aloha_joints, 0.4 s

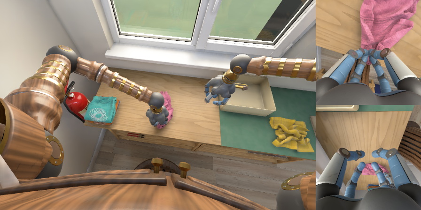R joints 54 92 -117 116 81 -60 -71, 575 -240 1059, 0 9 -100, -70 71 6, 36, tips 0 -28 179, 28 0 179, 0 28 179, -28 0 179. L joints 33 73 -129 118 52 -65 -101, 439 61 908, 2 -3 -100, 94 -35 3, 2, tips 0 11 178, 11 -1 180, 1 -10 181, -16 1 178. Torso joints 554. Base. Camera 102 9 1780, 46 7 -88, 15 -99 0
[0.577, 1.271, -2.246, 2.057, 0.910, -1.141, -1.764, 0.01, 0.000, 0.011, 0.178, 0.011, -0.001, 0.180, 0.001, -0.010, 0.181, -0.016, 0.001, 0.178, 0.944, 1.597, -2.048, 2.031, 1.409, -1.048, -1.241, 0.19, 0.000, -0.028, 0.179, 0.028, 0.000, 0.179, 0.000, 0.028, 0.179, -0.028, 0.000, 0.179, 0.554, 0.000, 0.000, 0.000]

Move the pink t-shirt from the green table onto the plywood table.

[0.577, 1.240, -2.278, 2.043, 0.889, -1.126, -1.760, 0.00, 0.000, -0.015, 0.160, -0.029, 0.000, 0.149, 0.000, 0.030, 0.148, 0.021, 0.000, 0.151, 0.944, 1.597, -2.048, 2.031, 1.409, -1.048, -1.242, 0.19, 0.000, -0.028, 0.179, 0.028, 0.000, 0.179, 0.000, 0.028, 0.179, -0.028, 0.000, 0.179, 0.554, 0.000, 0.000, 0.000]
